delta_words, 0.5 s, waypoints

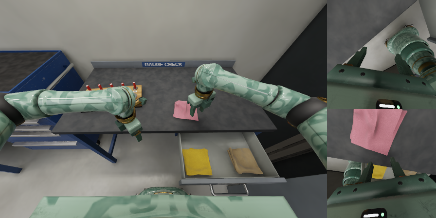R 167 437 326, 5 100 -1, 89 -4 46, 48. L -132 448 222, 0 100 0, 64 0 -77, 80. Base. Head 0 52. Camera 1343, 0 79 62, 100 0 0

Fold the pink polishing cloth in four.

R left 86 down 19 away 75 tipaway 2 cw 26 tipright 3 L right 0 B500500500
